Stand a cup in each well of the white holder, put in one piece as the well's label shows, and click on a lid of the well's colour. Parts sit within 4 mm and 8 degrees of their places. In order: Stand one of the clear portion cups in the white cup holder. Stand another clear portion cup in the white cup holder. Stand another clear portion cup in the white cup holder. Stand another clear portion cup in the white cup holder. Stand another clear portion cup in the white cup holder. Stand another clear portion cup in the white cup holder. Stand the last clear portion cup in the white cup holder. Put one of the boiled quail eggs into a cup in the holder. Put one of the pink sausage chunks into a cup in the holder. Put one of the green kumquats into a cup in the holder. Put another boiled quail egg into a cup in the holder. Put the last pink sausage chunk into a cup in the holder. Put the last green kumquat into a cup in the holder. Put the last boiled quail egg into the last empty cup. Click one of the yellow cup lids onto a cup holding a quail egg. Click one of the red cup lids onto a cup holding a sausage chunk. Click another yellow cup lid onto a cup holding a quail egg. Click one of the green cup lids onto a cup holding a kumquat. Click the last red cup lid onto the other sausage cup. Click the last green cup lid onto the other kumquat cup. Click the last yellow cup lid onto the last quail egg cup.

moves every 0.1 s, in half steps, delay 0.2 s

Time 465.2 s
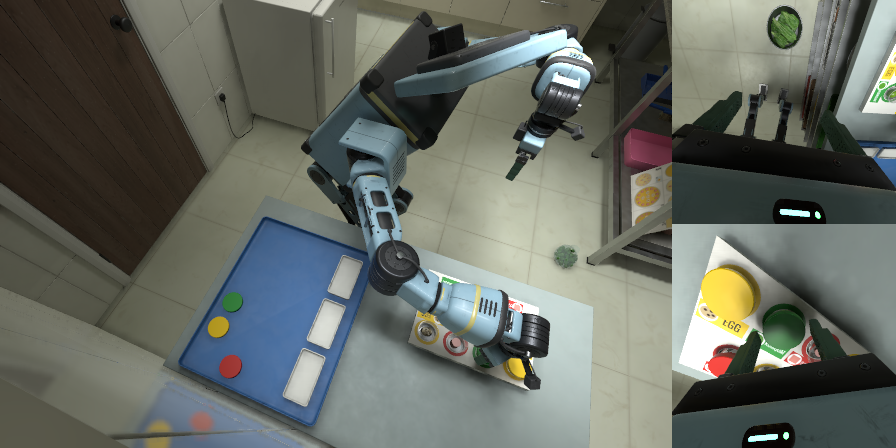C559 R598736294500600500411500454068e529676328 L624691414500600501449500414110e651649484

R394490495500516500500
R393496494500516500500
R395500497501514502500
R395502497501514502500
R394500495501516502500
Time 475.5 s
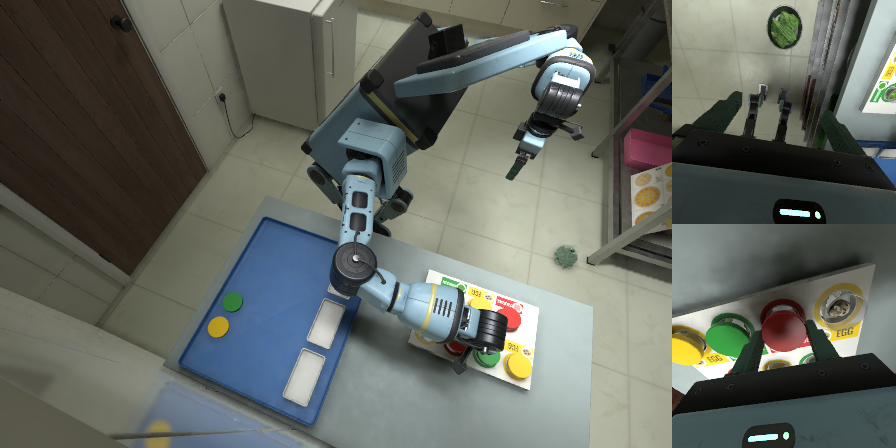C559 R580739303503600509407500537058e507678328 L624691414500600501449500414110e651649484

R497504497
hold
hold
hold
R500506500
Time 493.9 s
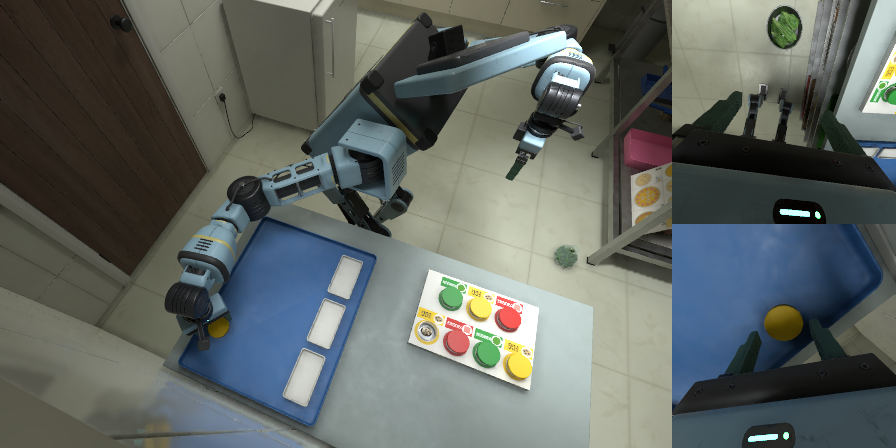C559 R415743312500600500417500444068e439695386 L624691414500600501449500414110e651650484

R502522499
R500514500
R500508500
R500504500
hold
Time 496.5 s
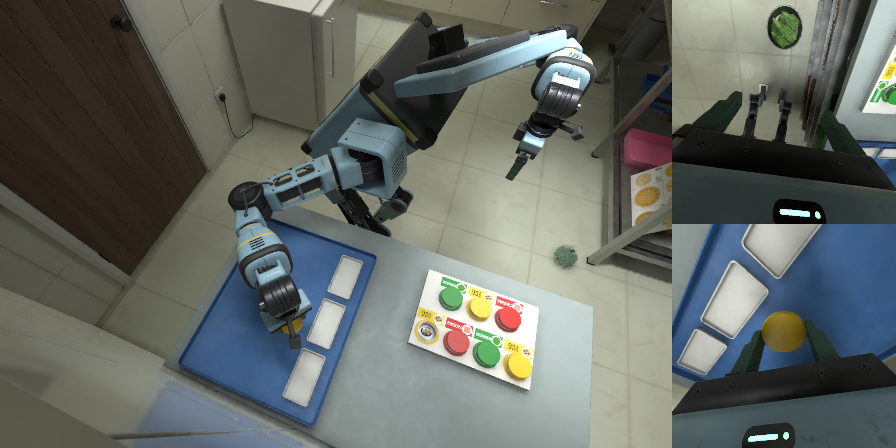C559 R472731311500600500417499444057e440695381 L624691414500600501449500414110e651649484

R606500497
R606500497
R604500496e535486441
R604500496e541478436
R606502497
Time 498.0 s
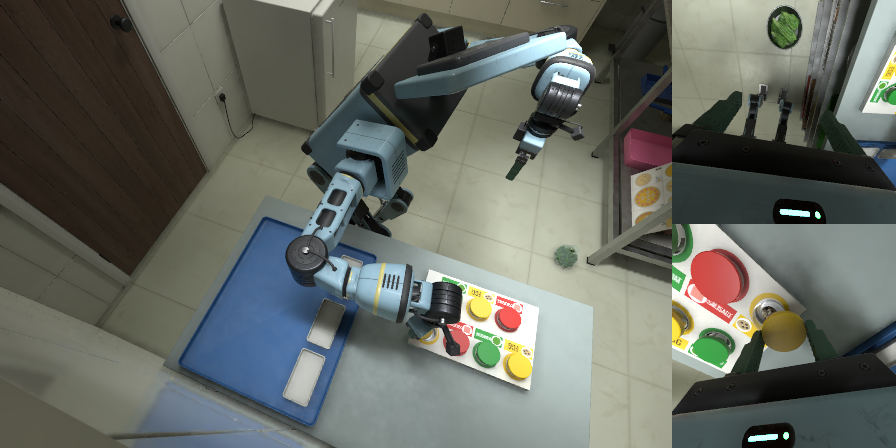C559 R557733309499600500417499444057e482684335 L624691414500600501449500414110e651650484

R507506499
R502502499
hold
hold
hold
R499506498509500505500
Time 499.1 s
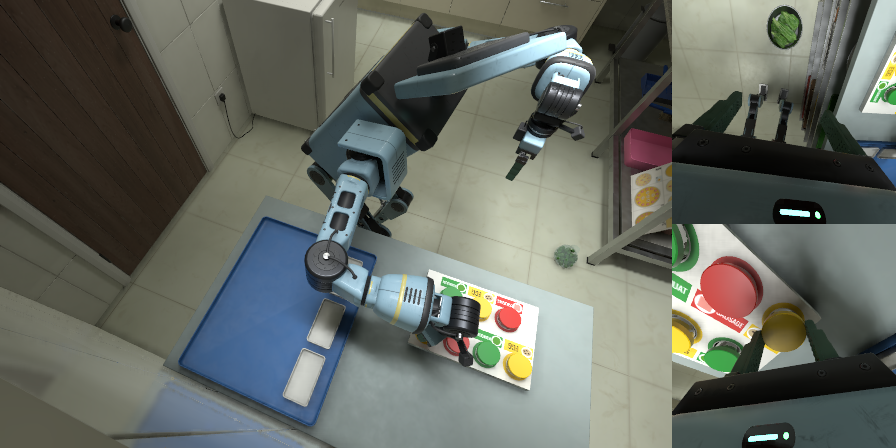C559 R561737308493599510417500444057e492682331 L624691414500600501449500414110e651650484

R495502507
R495502509
R495502507499500498500
R497500503495500497500
R500504500485500491500
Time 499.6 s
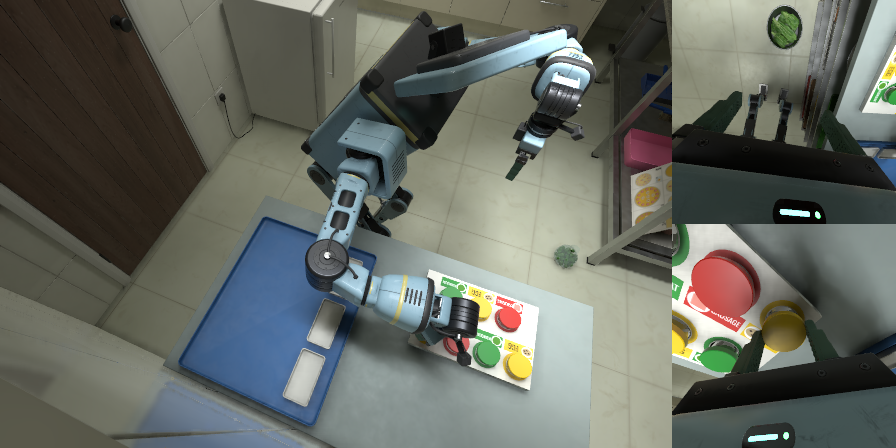C559 R560739310492599511417500444057e492681331 L624691414500600501449500414110e651649484

R500506500480500488500
R502504499487500490500
R502502496
hold
R502500499
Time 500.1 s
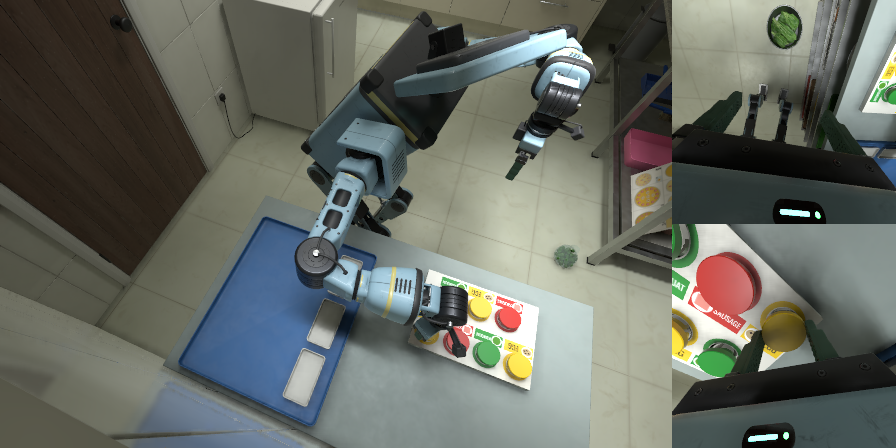C559 R561739310500600500417500444057e487682333 L624691414500600501449500414110e651649484

hold
hold
R500506500
R500512500
R500516500
R500522500
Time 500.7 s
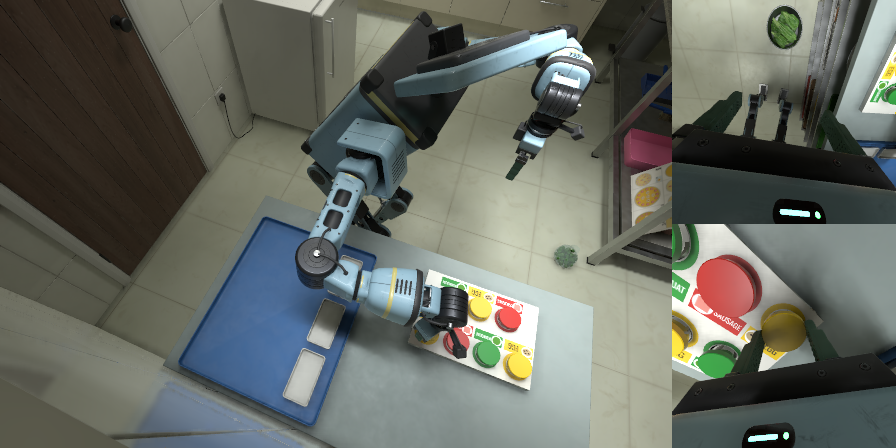C559 R561740309500600500417500444057e487682333 L624691414500600501449500414110e651649484

hold
hold
R500512500
R500504500500500500511
hold
R500502500
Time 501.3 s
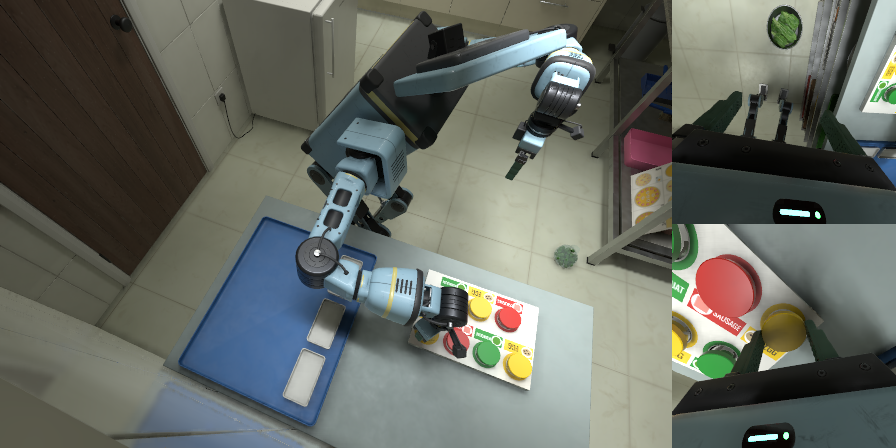C559 R561740309499600500417500444057e487682333 L624691414500600501449500414110e651649484

hold
R500494500
R500476500
R498454501
R496432508
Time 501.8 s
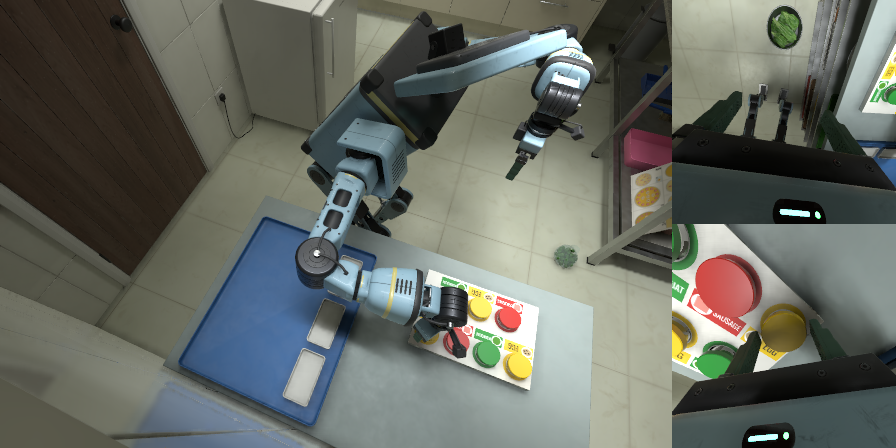C559 R561740309500600500417500444068e487682333 L624691414500600501449500414110e651649484

R494418518
R488420530
R484432538
R485454533
R490472523
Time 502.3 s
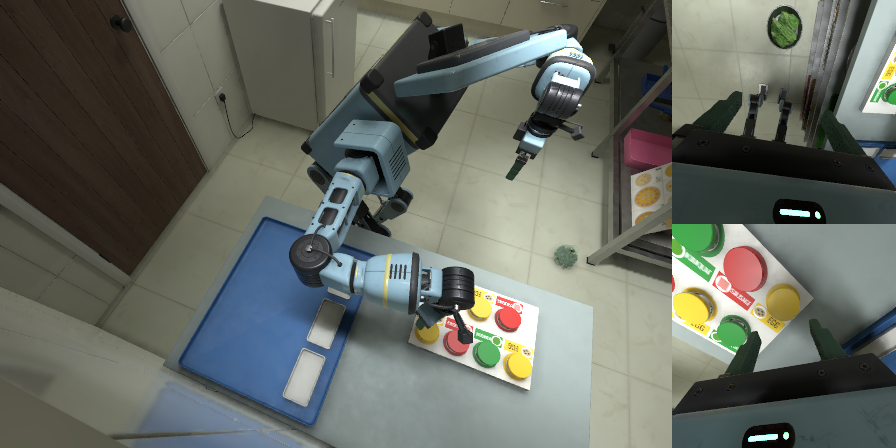C559 R559720314500600500417500444068e485680334 L624691414500600501449500414110e651649484

R494486515
R496492511
hold
hold
hold
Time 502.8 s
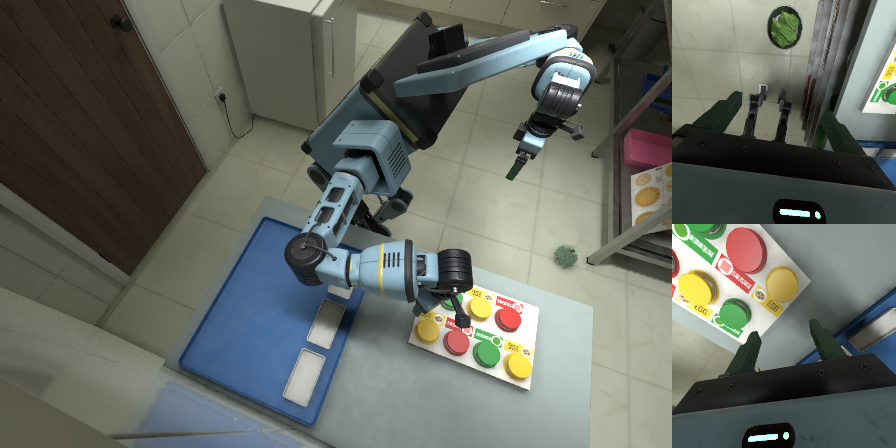C559 R556714320500600500417500444068e483680335 L624691414500600501449500414110e651649484

hold
hold
hold
hold
hold
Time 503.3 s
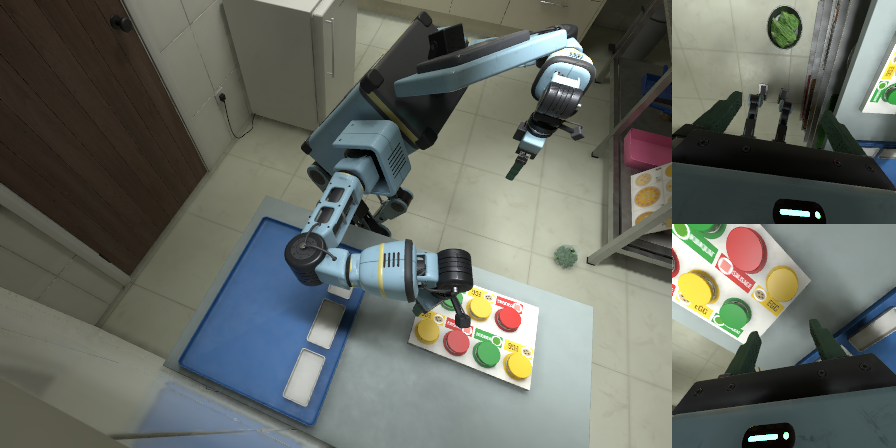C559 R556714320500600500417500444068e483680335 L624691414500600501449500414110e651649484

hold
hold
hold
hold
hold
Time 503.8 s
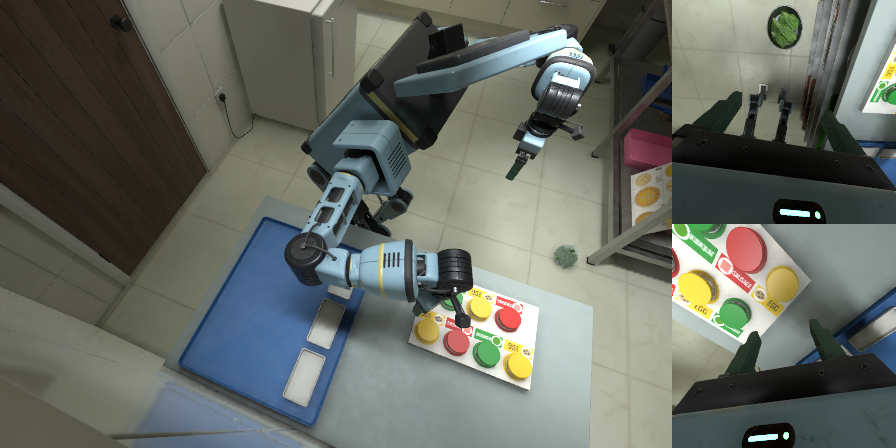C559 R556714320500600500417500444068e483680335 L624691414500600501449500414110e651649484

done
